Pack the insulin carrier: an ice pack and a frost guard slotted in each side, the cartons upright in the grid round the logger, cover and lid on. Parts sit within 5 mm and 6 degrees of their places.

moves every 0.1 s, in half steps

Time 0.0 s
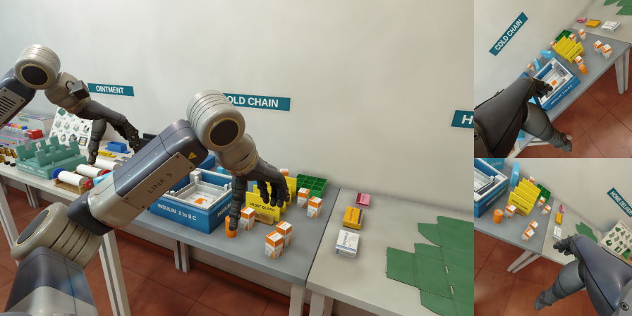C521 R509576366500600499563500578096t515488623i521606624m504606625r487607622l472604602e434569333 L425561408500600500437500422096t515512623i521394624m504394625r487393622l472396602e343551392

R501498496 L501498496
hold
Li501500500r500511501l500502501
Li502500500m501500500r500542494l502524507
Li502500500m502500500r502563467l506554496
Lr503551448l507561468
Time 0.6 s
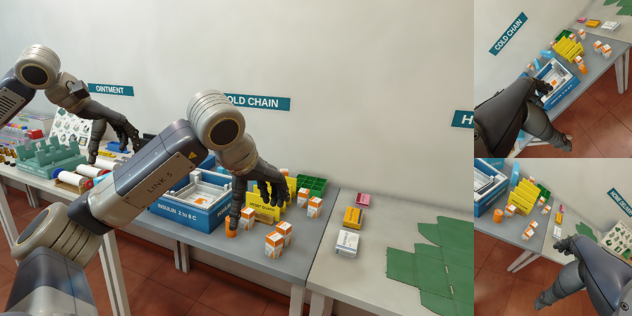C521 R509576366500600499563500578096t515488623i521606624m504606625r487607622l472604602e434569333 L425561408500600499437500422096t515512623i523395624m505394625r488437613l474423609e343551392

Ll504537454
Ll502511463
Ll500500484
Lr500499495l501500495
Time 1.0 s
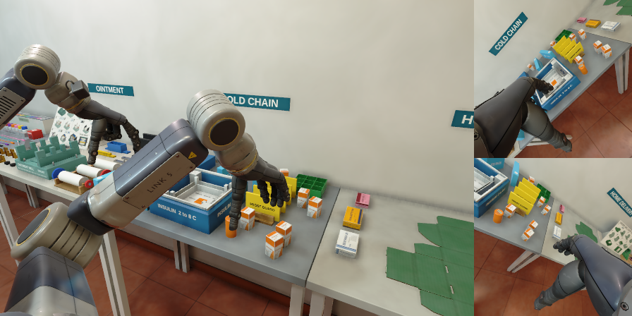C521 R509576366500600499563500578096t515488623i521606624m504606625r487607622l472604602e434569333 L425561408500600500437500422096t515512623i523394624m506394625r490461571l479461562e343551392

Re515522507 Ll500500498
Re538548514
Re550560514
Re559558514
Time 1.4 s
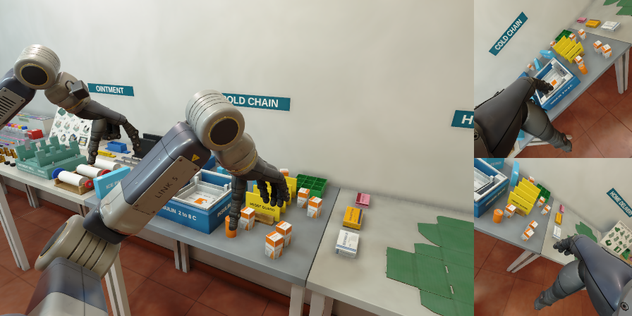C521 R509576366501600499563500578096t515488623i521606624m504606625r487607622l472604602e441577335 L425560408500600499437500422096t515512623i523394624m506394625r490460566l479461560e343551392

Re563556510
Re566552507
Re554536503
hold
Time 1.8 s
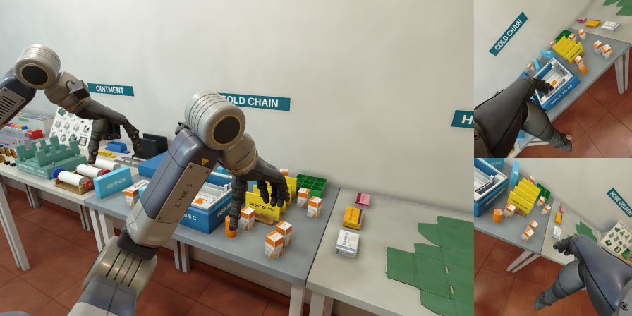C521 R509576366500600499563500578096t515488623i521606624m504606625r487607622l472604602e454588337 L426560408500600500437500422096t515512623i523394624m506394625r490460566l479461560e343551392

hold
hold
R500498498
R504494501502500498500e508504501
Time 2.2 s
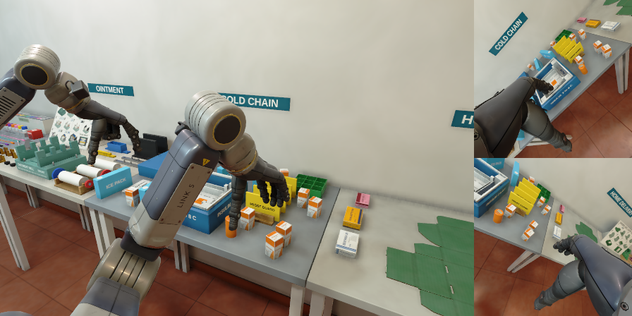C521 R508576366500600499563500578096t515488623i521606624m504606625r487607622l472604602e454588337 L425561408500600500437500422096t515512623i523394624m506394625r490460566l479461560e343551392

R512488504507500495500e514504502
R517480509511498492500e520506501
R520470515514498488500e526504502
R525464520517496484500e532506503
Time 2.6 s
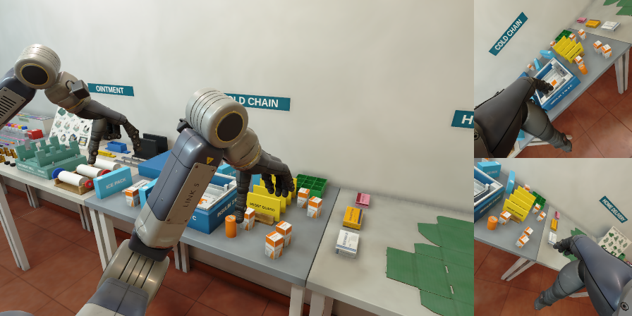C521 R512572369506600507562491578096t515488623i521606624m504606625r487607622l472604602e459589337 L426560408500600500437500422096t515512623i523394624m506394625r490460566l479461560e343551392

R529458523519494481500e538508502
R528448525524494480500e549512500
R528442529526492478500e553510498
R525440530526490476500e559514495
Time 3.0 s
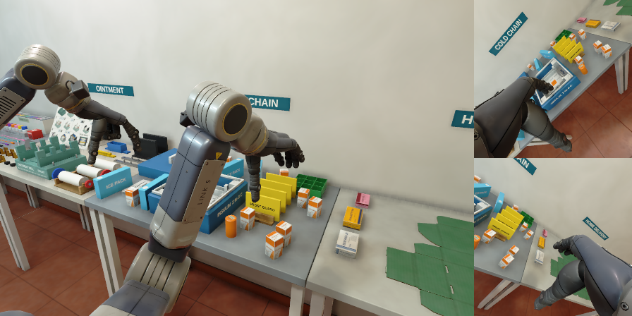C521 R519561376521595523555469578096t515488623i521606624m504606625r487607622l472604602e469590337 L425561408500600500437500422096t515512623i523394624m506394625r490460566l479461560e343551392

R519436531527488474500e566512493
R513434531527484474500e571512489
R509436530525482474500e580510483
R508444528523480473500e585510475
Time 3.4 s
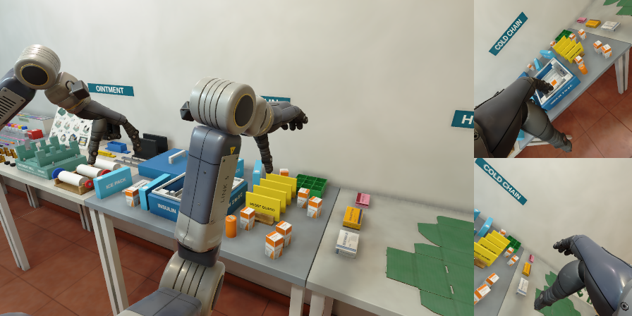C521 R523546385535583543537445575096t515488623i521606624m504606625r487607622l472604602e485592335 L425561408500600499437500422096t515512623i523394624m506394625r490460566l479461560e343551392

R509454522516478474500e590508468
R512466514510478477500e591504462
R519478507506482479500e593500454
R529490499501484480500e592498444
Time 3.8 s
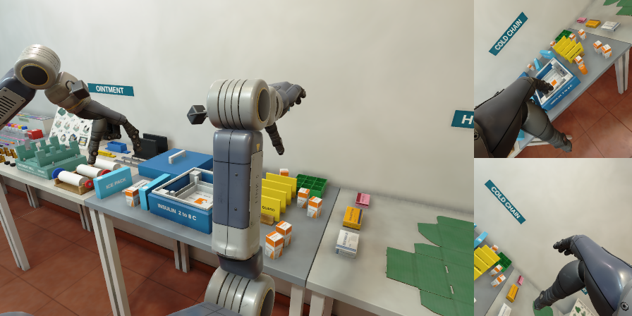C521 R526538390542572555515435574096t515488623i521606624m504606625r487607622l472604602e505593327 L426561408501600500437500422096t515512623i523394624m506394625r490460566l479461560e343551392

R540502490495486483500e591494436
R547512483490490486500e586490431
R553522476487492490500e582488422
R555528471485492492500e575486415
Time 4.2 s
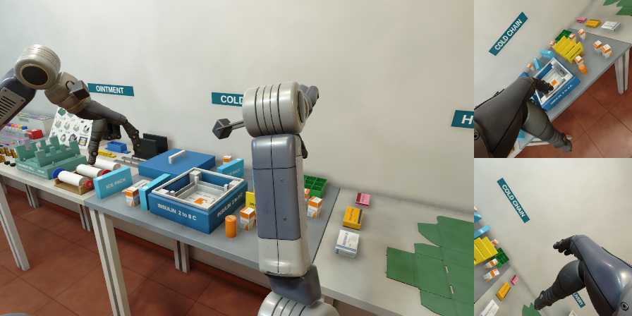C521 R536541387546571554501439579096t515488623i521606624m504606625r487607622l472604602e524590311 L426561408500600499437500422096t515512623i523394624m506394625r490460566l479461560e343552392

R558538465483494495500e565486409
R559546459482496501500e558486404
R562552453483496505500e549488401
R561556447483498507500e539488399
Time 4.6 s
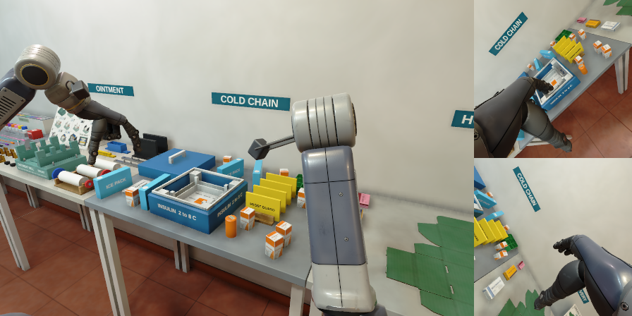C521 R549551379544577545498450587096t515488623i521606624m504606625r487607622l472604602e537587290 L426561408500600499437500422096t515512623i523394624m506394625r490460566l479461560e343552392

R560558441482500511500e531484398
R559560435483502516500e521486398
R554558430487504518500e512486401
R550556427489506518500e505486406
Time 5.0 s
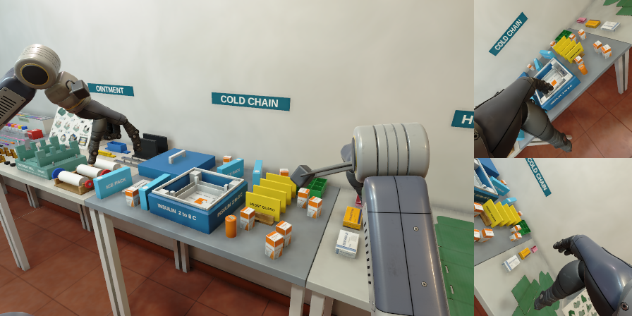C521 R562565364536587535504462592096t515488623i521606624m504606625r487607622l472604602e542584268 L426560407500600500437500422096t515512623i523394624m506394625r490460566l479461560e343551392

R546552426491508521500e498486411
R540548428493508521500e493486420
R534544429493508519500e488488425
R529542432495510519500e485490431
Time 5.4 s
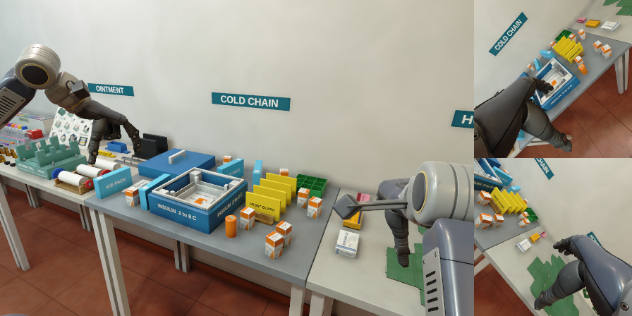C521 R571576348524593527515469594096t515488623i521606624m504606625r487607622l472604602e540582249 L426560407500600500437500422096t515512623i523394624m506394625r490460566l479461560e343551392

R527536435497510520500e484488439
R522530441497510518500e483490445
R517524448500508514500e485490457
R513520456500508512500e484494461
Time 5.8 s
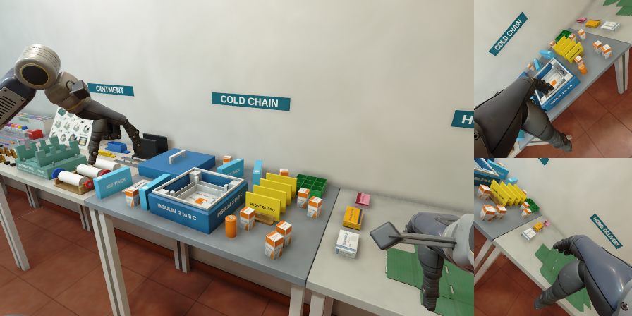C521 R575584335513596525526473593096t515488623i521606624m504606625r487607622l472604602e536580236 L426560407500600500437500422096t515512623i523394624m506394625r490460566l479461560e343551392

R510516465500506510500e487494469
R506512473499506508500e491496480
R503506480499504504500e495498491
R499502492e497498493
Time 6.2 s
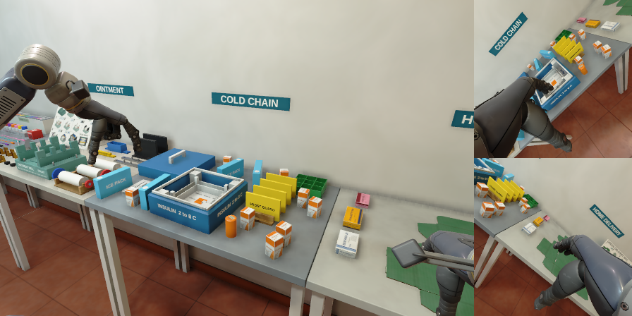C521 R577587329509597524531474591096t515488623i521606624m504606625r487607622l472604602e534579231 L426560407500600500437500422096t515512623i523394624m506394625r490460566l479461560e343551392

R498500498
R498500498500500500500
hold
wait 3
R496496497
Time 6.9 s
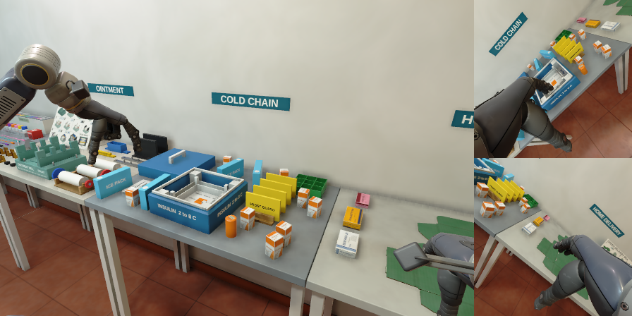C521 R577587329508597524531474591096t515488623i521606624m504606625r487607622l472604602e534579231 L426560407500600500437500422096t515512623i523394624m506394625r490460566l479461560e343551392

hold
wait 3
Ri501500500r500495501
Rm501500500r500472499l501485506
Ri502500500m502500500r501440477l505454502
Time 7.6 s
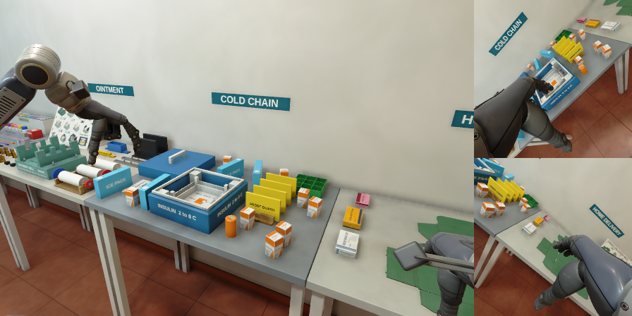C521 R577587328509597524531474591096t515488623i522605624m504606625r487597623l472601604e534578230 L426560407500600500437500422096t515512623i523394624m506394625r490460566l479461560e343551392

Rr502442452l507437477
Rr505467448l506453454
Rr503492468l504482458
Rr500499492
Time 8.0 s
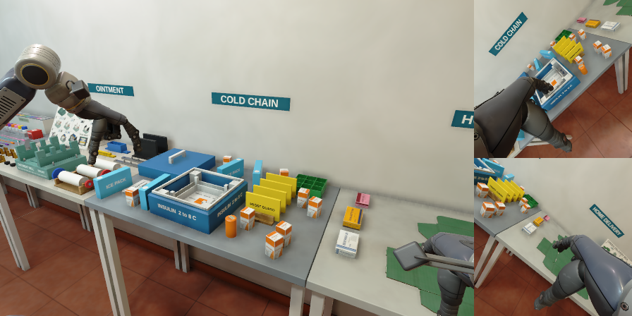C521 R577587328509597524531474591096t515488623i523606624m506606625r490540569l478538567e534578230 L426560407500600500437500422096t515512623i523394624m506394625r490460566l479461560e343551392

Rr500500498l501500496
R498496500r499501498l501500497 L498498500
R498488500e502488502 L498490500e500490500
R498476500l500501498e500476502 L498476498e500476500
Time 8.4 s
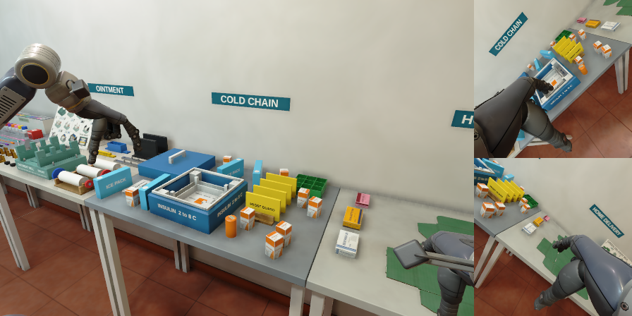C521 R577586329508597524531474591096t515488623i523606624m506606625r490540567l479539560e534577231 L426560408500600500437500422096t515512623i523394624m506394625r490460566l479461560e343551392

R498462498e500464502 L496462497e500464500
R496452497e502456502 L496452497e502456502
R498444498e504450503 L498444498e504450503
R498450500e504454503 L498450498e504452503
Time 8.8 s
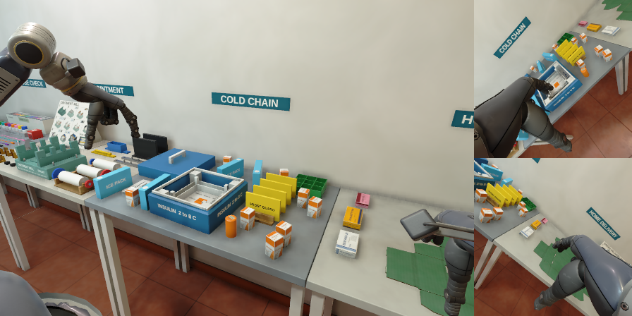C521 R577576329509597524531474591096t515488623i523606624m506606625r490541566l479539560e534568231 L426549407500600500437500422096t515512623i523394624m506394625r490460566l479461560e343541392

R498458500e502458502 L498458500e502458500
R498460500e502460502 L498460500e502462500
R498464498e500466502 L498466500e500466500
R498462498e500464502 L498462498e500462500
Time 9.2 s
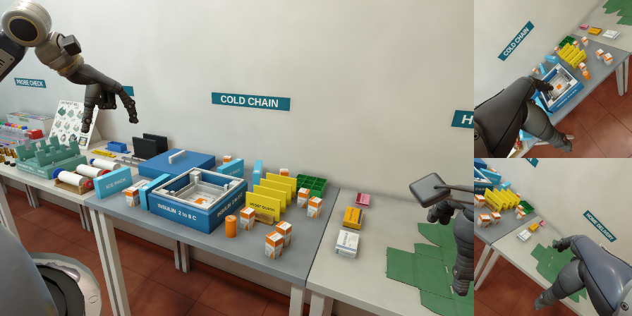C521 R577567329508597524531474591096t515488623i523606624m506606625r490541566l479539560e534559231 L426541407500600500437500422096t515512623i523394624m506394625r490460566l479461560e343532392

R496460497e500460502 L498460498e500460500
R498458498e500458502 L496460497e502460502
R498456498e502456502 L496458499e502458502
R498456500e502456502 L498456500e502456500
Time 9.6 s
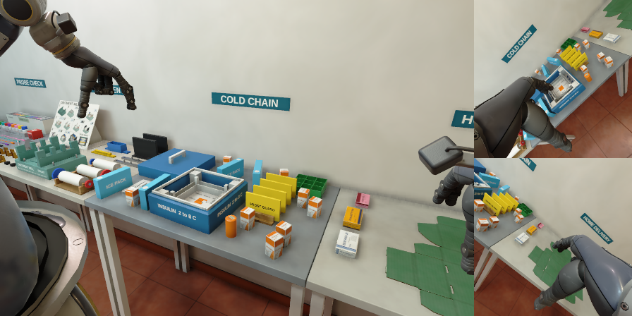C521 R577558328508597524531474591096t515488623i523606624m506606625r490541566l479539560e534550231 L426532407500600500437500422096t515512623i523394624m506394625r490460566l479461560e343523392

R498462500e500462502 L498462498e500462500
R498474498e498470500 L498474498e498470500
hold
hold
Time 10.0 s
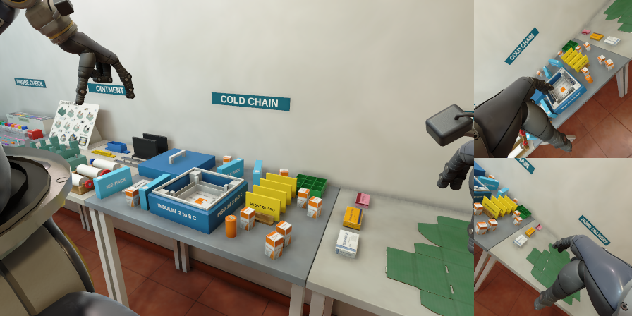C521 R577552328509597524531474591096t515488623i523606624m506606625r490541566l479539560e534544230 L426526407500600500437500422096t515512623i523394624m506394625r490460566l479461560e343517392

R498498500
hold
hold
R498492500500506500500t500501500m500499500 L483492503t500497501i501503501m500503500
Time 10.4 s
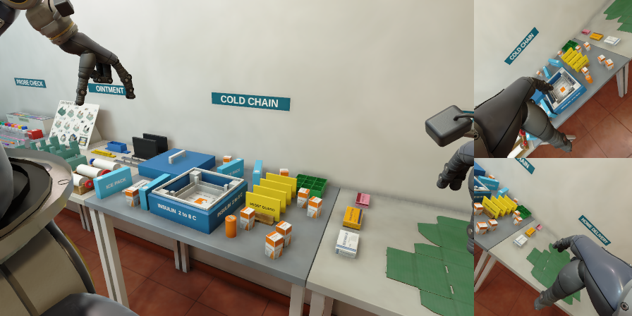C521 R577552329508597524531474591096t515488623i523606624m506606625r490541566l479539560e534544231 L426526408500600500437500422096t515512623i523394624m506394625r490460566l479461560e343517392

R498486502500512502500i500498501m501500500 L466490513t500495502i500505502r500500499e477498480
R499488506498520502500t500505502i500495502m500497501r500500499l500500499 L444502523t500484504i500511503m500508501r500500497l500499498e460516469
R498494510496528501500t500504501i500496501m500497500l501500500 L428520533t500494501i500508500m500506500r499500500l501500500e455544466
R500498512496534501500t500507502i500497501m500498500l500500499 L428550533t500490500i500509500m500511500r500500501e457568465
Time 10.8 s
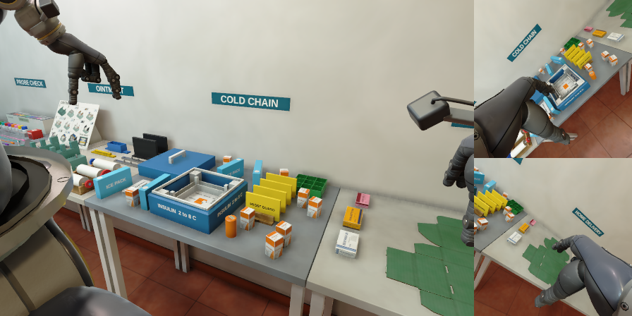C521 R578551330510597521545477586096t515492624i523601626m506604626r490540566l479539559e535539231 L415527412501600500437500422083t515501626i523405627m506401626r490460565l479461559e335522386

R502498512496536501500t500513502i500495501m500495500r500500498l500500498e507482505 L436574530i500506498m500511499l500500501e462580461
R504500513496536501500t500501500i501499500m500501500r500500501l500500501e513468518 L452590523t500494499i500509499m500512500e472586461
R504498513495536503500t500506501i500497500m500496500r500500499l501500500e515460523 L465598515502500502500t500492499i500510499m500512500e478586460
R504498511497536504500t500496499i500501499r500500501l500500501e514464527 L476602508t500491499i500505500m500505500e483582457
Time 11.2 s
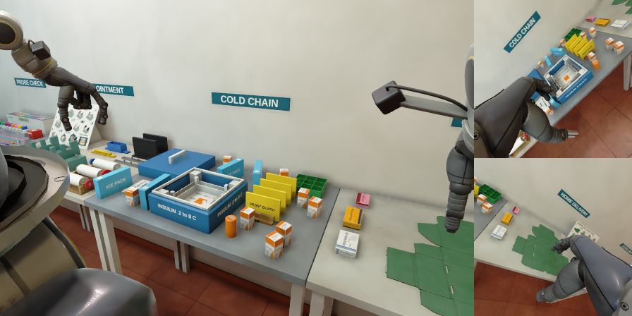C521 R579551333514598514567480571087t515498625i524598626m506602626r490540565l479539559e537532234 L404546418500600500437500422064t515494625i523415625m506415625r490460566l478461560e328541377

R504498511497536504500t500503500i500499500m500497500 L481602505t500492500i500505500m500505500e491582454
R504498511497536504500t500514500i500494501m500493500r500500498l500500498 L485602504t500496500i500504500m500504500e496582451
R504498511497536504500t500501499i500497500m500496500r500500501l500500501 L489602502t500498500i500502500m500502500e502576450
R504498511497536504500m500496500r500500501 L494598501t500488499i500506500m500506499r500500498l501500498e506570450
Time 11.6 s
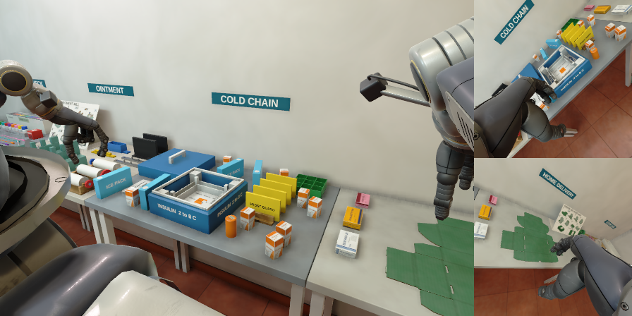C521 R580551335514599509585483551072t515507626i523594627m506595626r490540565l478539558e540526242 L401569420500600500437500422051t515486624i523420625m506420625r490460566l478461560e327558366

R504500511497536506500t500495499i500500499m500497500 L496590499t500499500i500501500m501501500r499500500l501500500e510562453
R504500513499536506500i500498500 L496568497t500494499i500504500m500504499r500500499l500500499e510546463
R504498511499536504500t500503500i500497500m500496500 L498544498t500505500i500499500m500498500r500500501l500500501e508528477
R504498511497536504500i500497500 L498522498
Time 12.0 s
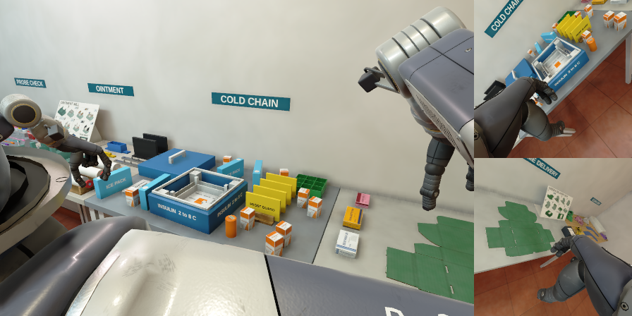C521 R581551338512599504596487526075t515502625i523593626m506592626r490540566l478539560e543521252 L401585420500600500437500422042t515481624i523424625m506424625r490460565l479461559e329569357

R504498511499536504500t500504500m500496500 Lm500498501
R504498511499536504500i500497500
R504498511499536506500t500504500i500497500m500496500 L498498498
R504498511499536506500t500503500i500497500
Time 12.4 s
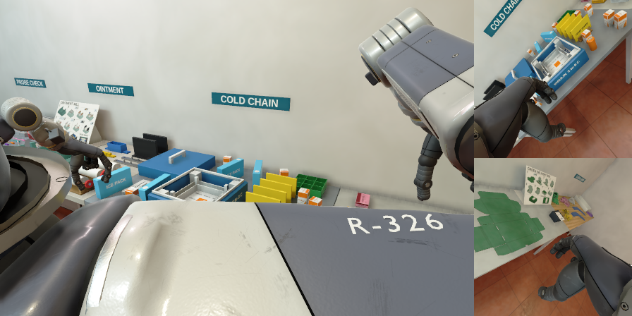C521 R582551341509600500600491498067t515506625i523589626m506587626r490540566l478539560e544518264 L401586420500600500437500422048t515485624i523422625m506421625r490460566l479461560e329570357

R505500509499536504500t500504500i500497500m500496500
R505500509501536504500t500503500i500497500e496490552
R504500511501536504500t500504500i500497500m500496500
R506506511501536504500i500497500
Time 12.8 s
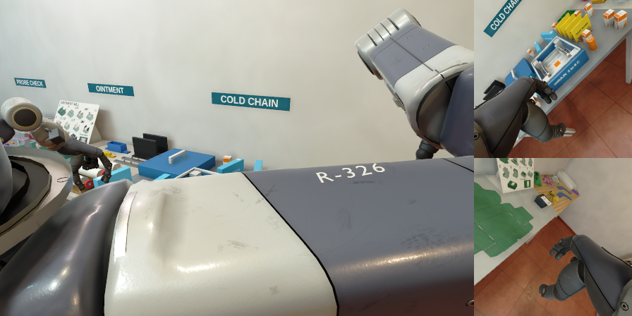C521 R584551343505600498595495471059t515510625i523585626m506583626r490540566l478539560e543517276 L401586420500600500437500422048t515485624i523422625m506421626r490460566l479461560e329570357

R507520509501536504500t500504500i500497500m500496500
R505550509501534504500i500496500
R505578509504530503500t500503500i500496500m500497500
R503596505502524502500i500496500e497544528
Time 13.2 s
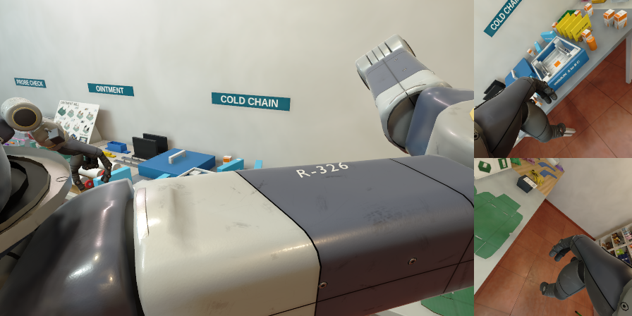C521 R585561346501600499585499447051t515514625i523581626m506579626r490540566l478539560e542523285 L400586420500600500437500422048t515485624i523422625m506421626r490460566l479461560e329570357

R502602502502518502500t500506499m500496499r500500499l501500499
R502604500502512500500t500501500i501498500m500499500r500499500l501500500
R500604498502508500500t500505499i500496499m500496499r500500499l501500499
R500604500500506500500t500499500i500499499m500501500r500500501l500500501e492550511
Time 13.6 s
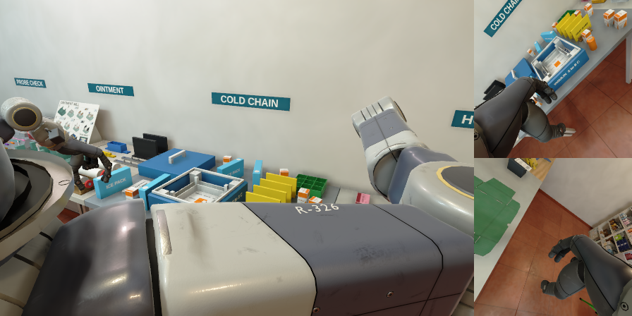C521 R585585347500600500579500438045t515517624i524577626m506577625r490540566l479539560e541534288 L401586420500600500437500422048t515485624i523422625m506421626r490460566l479461560e329570357

R500602500500504500500l500500501e490548513
R500598500i500501500l500500501e490546515
R498590498502502500500l500500499
R498566498r500500499l500500499
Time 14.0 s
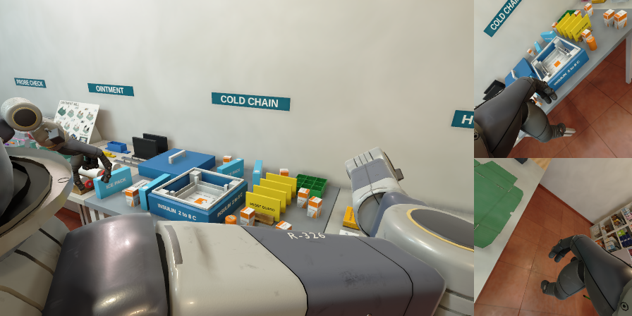C521 R585606347500600500577500436046t515517624i523577625m506578625r490540567l479539560e539545290 L401586420500600500437500422048t515485624i523422625m506421626r490460566l479461560e329570357

R498544498
R498522498
hold
hold
hold
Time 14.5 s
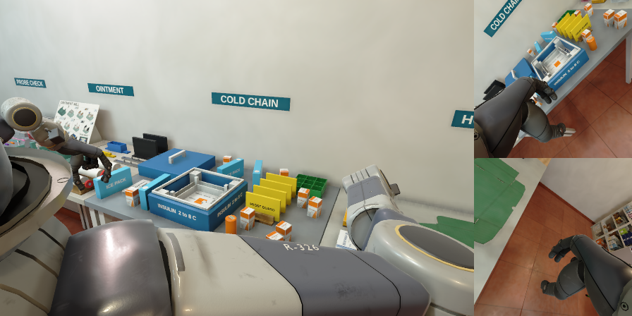C521 R585613347500600500577500436046t515517624i523577625m506578625r490540566l478539559e538548291 L400586420500600500437500422048t515485624i523422625m506421626r490460566l479461560e329570357

hold
R501498496
R503498496 L499498496
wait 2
R498498498
hold
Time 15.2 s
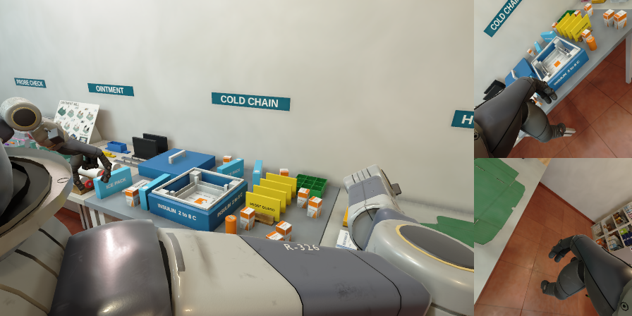C521 R586613347500600500577500436046t515517624i523577625m506578625r490540566l478539559e538548291 L400586419500600500437500422048t515485624i523422625m506421626r490460566l479461560e329570357

B502501501
B506503505
B512506510
B519509514
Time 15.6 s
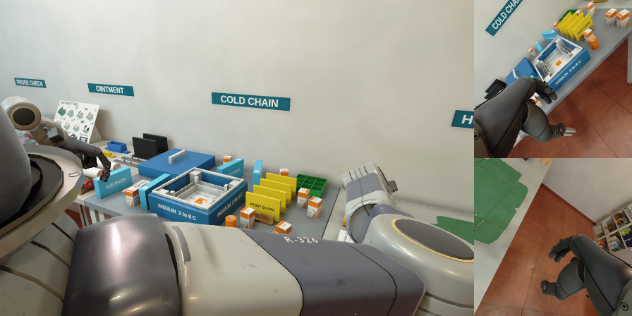C521 R585612352500600501578501438046t515517624i523577625m506578625r490540566l478539559e539548296 L399586421500600501438500421048t515485624i523422625m506421626r490460566l479461560e328570358

B526512519
B532515524
B537518528
B541521531
